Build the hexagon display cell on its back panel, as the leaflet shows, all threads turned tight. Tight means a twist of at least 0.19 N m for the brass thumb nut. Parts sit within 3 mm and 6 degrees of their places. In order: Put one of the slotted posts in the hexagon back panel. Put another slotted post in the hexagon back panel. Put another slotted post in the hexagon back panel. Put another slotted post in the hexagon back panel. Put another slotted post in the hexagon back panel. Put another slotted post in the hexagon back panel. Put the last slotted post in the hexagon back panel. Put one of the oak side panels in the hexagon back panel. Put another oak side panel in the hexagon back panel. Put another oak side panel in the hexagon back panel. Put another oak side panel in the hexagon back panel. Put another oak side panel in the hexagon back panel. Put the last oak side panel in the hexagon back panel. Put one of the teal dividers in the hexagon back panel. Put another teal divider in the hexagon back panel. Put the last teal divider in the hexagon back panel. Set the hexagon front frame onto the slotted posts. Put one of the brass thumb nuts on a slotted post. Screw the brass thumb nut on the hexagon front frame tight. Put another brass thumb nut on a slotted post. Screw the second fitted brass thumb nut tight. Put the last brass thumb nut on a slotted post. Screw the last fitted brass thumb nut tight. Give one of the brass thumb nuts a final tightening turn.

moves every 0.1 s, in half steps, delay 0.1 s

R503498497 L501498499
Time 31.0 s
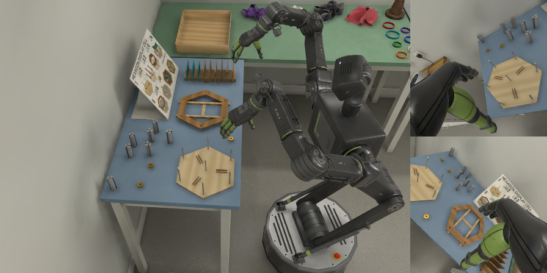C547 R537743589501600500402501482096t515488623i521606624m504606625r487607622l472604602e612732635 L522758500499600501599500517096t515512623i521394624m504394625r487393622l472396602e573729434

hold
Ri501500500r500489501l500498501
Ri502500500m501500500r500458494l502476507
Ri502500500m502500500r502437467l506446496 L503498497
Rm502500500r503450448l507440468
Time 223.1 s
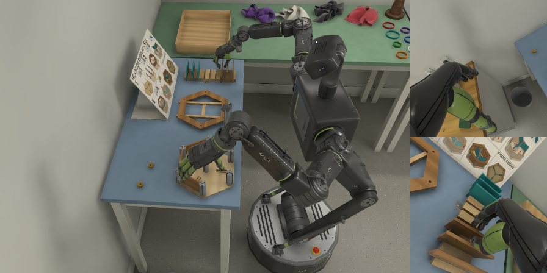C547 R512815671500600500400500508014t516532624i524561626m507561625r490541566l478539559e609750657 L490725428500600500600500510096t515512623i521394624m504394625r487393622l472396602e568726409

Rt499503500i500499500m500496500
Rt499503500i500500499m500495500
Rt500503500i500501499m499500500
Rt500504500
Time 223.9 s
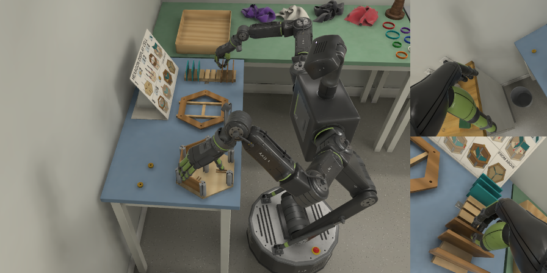C547 R512813671501600499400501508003t515538624i524556625m506556626r490541565l478539559e609751657 L490725428500600500600500510096t515512623i521394624m504394625r487393622l472396602e568725409

R503416486500496500500m500498499r500500497
R499406467500490500500i500498500r500500497l501500498
R498422460501488499500t499500502i500497501m500500502r500500504l500499504
R499462476l500499504
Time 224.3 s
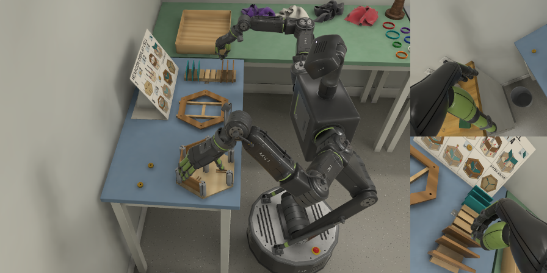C547 R512796668501600499400501504000t516542623i523553625m506551624r490541561l479540556e611751657 L490725428500600500600500510096t515512623i521394624m504394625r487393622l472396602e568725409

R500490492500498500500t499502501m500499501r500500504
Rt500504499i499496499m500497499r500500501
Rt500505498m500497498r500500498l500500498
Rt500503499i500498499m500498499
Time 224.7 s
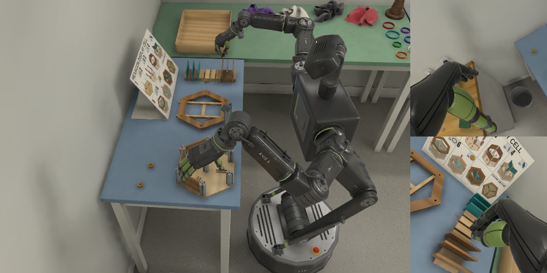C547 R512792665501600500400501501000t515542625i524551626m506551626r490540566l479539559e610750657 L490725428500600500600500510096t515512623i521394624m504394625r487393622l472396602e568725409

Rm500499499
hold
hold
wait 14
R501498501i501503501
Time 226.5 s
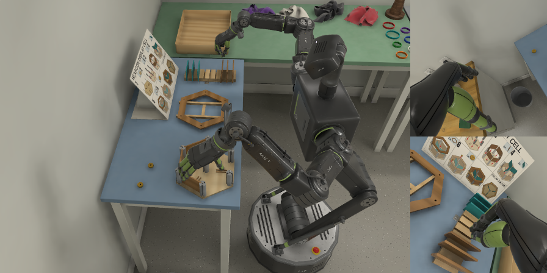C547 R512792665501600500400501501000t515540625i523549625m506550625r490540564l479539558e610750657 L490725428500600500600500510096t515512623i521394624m504394625r487393622l472396602e568725409

R498504516500506500500t500502499m500501500
R495516530500510500500t500497499i501506501m500505500r500500501l500500501
R497540528501508501500t500492500i500508500m500510500r500500502l500500502
R498560518501506501500t500491500m500510500
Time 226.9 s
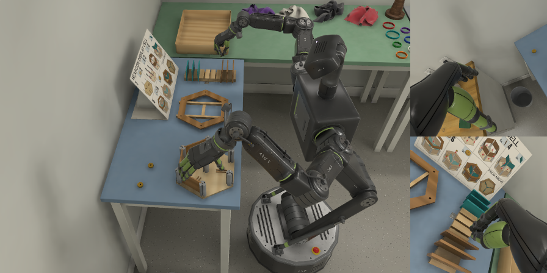C547 R511797669501600500400501506001t515538624i524553626m506555625r490540565l478539559e609751657 L490725428500600500600500510096t515512623i521394624m504394625r487393622l472396602e568725409

R501562510i500509500
R501554501i500506500
R501540499
R503528497
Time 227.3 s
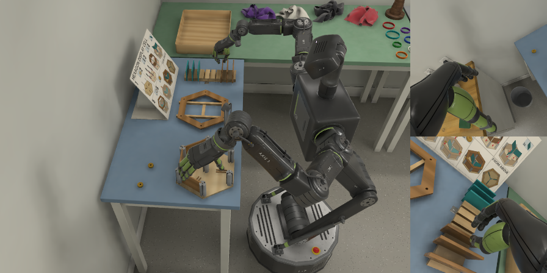C547 R511808671501600500400501508015t515532624i524561626m506562625r490540566l478539559e609751657 L490725428500600500600500510096t515512623i521394624m504394625r487393622l472396602e568725409

R503512497
hold
hold
R500498500500498500500
R499502504
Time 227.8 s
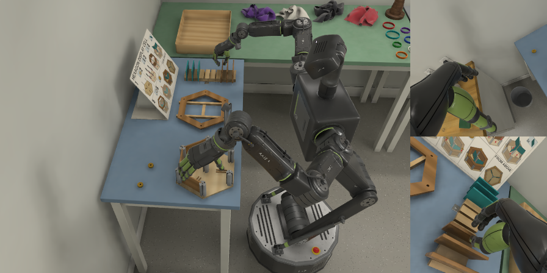C547 R511811671500600500400501508015t515532624i524561626m506562625r490540566l478539559e608751657 L490725428500600500600500510096t515512623i521394624m504394625r487393622l472396602e568725409

R499510501500498500500
R500516500
R501514499
R501510499
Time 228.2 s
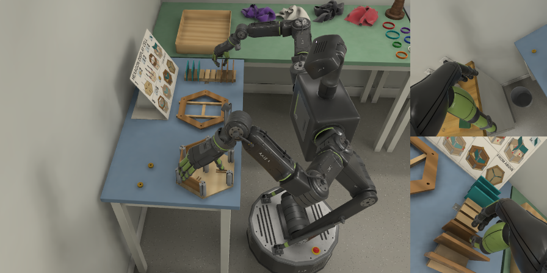C547 R510813672501600500400501506015t515532624i524561626m506562625r490540566l478539559e607751657 L490725428500600500600500510096t515512623i521394624m504394625r487393622l472396602e568725409

hold
R501500499
hold
hold
R504496496499502501500t500506500i500493500m500495500
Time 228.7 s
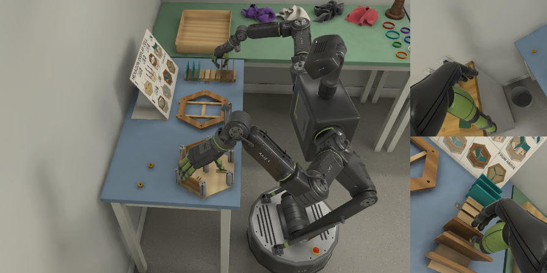C547 R510815672501600500400501506015t515532624i524561626m506562625r490540566l478539559e607751657 L490725428500600500600500510096t515512623i521394624m504394625r487393622l472396602e568725409

R507494493499504501500
Rt500506500i500493499m500495500
Rt500505500i500494499m500495500
Rt500500499i500498500m500495500
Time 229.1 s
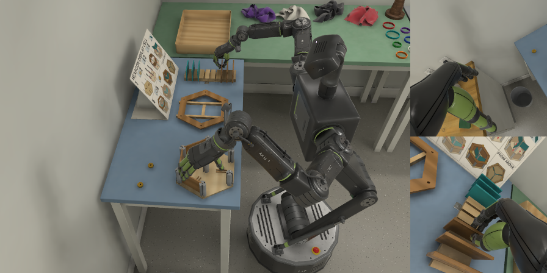C547 R511815671500600499400500508004t515537625i524555626m506557625r490540566l478539559e608751657 L490725428500600500600500510096t515512623i521394624m504394625r487393622l472396602e568725409

Rt500500499i499498499m500495500
Rt500507498i499497499m500499499
R501494499t501513497i499495498m500499498r500500497l501501498
R501476499t501514496
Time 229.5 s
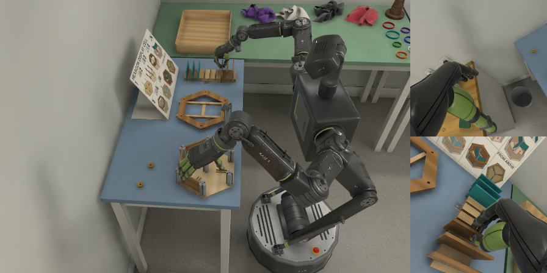C547 R511815671500600499400500508003t515535625i524554626m507553626r490540566l478539559e608751657 L490725428500600500600500510096t515512623i521394624m504394625r487393622l472396602e568725409

R503454497t501511497m499496498r500500497l501501497
R503432494i498494498r500500497
R502414487500496500500t501509497r500500497l500500498
R500406469501490499500r500500497l500500498e500502500
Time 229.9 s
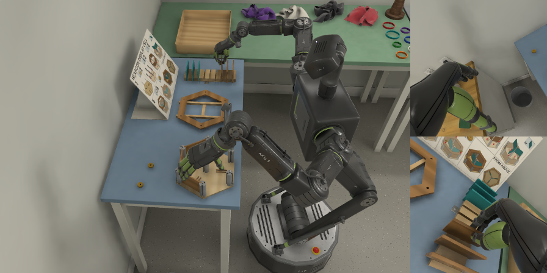C547 R511806671500600499400500508002t515538625i524554626m506556625r490540562l479540556e609750657 L490725428500600500600500510096t515512623i521394624m504394625r487393622l472396602e568725409

R498408446501484499500e496508501
R497426422500476500500r500501497l500501498
R496448404500470500500
R495470394500466497500
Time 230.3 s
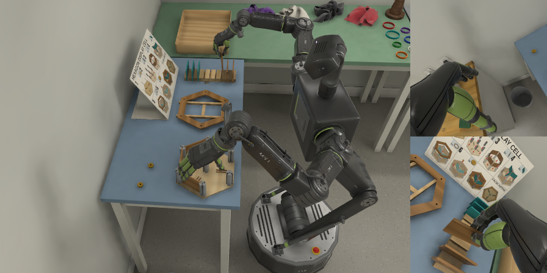C547 R510788660500600500400500496002t515538625i524554626m506555625r490540559l479540554e609751657 L490725428500600500600500510096t515512623i521394624m504394625r487393622l472396602e568725409

R493484390500466497500r499501498l500501498
R493494390499466499500
R495498388499464499500
R495498388499464499500r500501499l500500499
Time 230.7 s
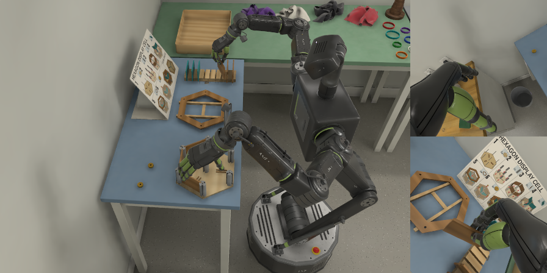C547 R509784637502600500404502471002t515538625i524554626m506555625r490542557l478542552e603752658 L490725428500600500600500510096t515512623i521394624m504394625r487393622l472396602e568725409

R495496388500466500500
R495498388500466500500
R495498388499464499500
R495498388499464499500
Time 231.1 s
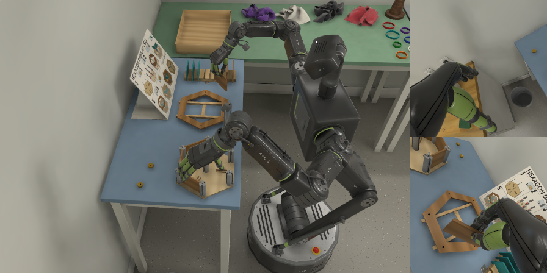C547 R508784612502600501415502447002t515538625i524554626m506555625r490542556l478542551e591754658 L490725428500600500600500510096t515512623i521394624m504394625r487393622l472396602e568725409

R495498388499466499500
R496496390499466499500e411514477 Le500498500
R496496390497466500500
R496498390497464500500
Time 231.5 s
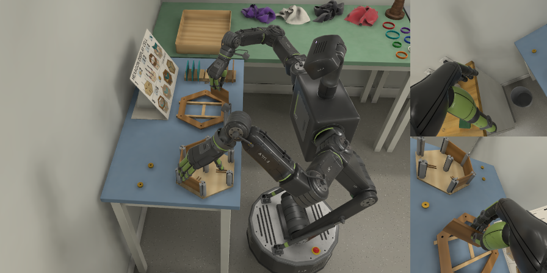C547 R506784588503600501433503426002t515538625i524554626m506555625r490542556l478542551e572758654 L490725428500600500600500510096t515512623i521394624m504394625r487393622l472396602e568725409

R496500390499464499500
R495498388500466500500
R495496388500466500500
R496496390499466499500e413502428
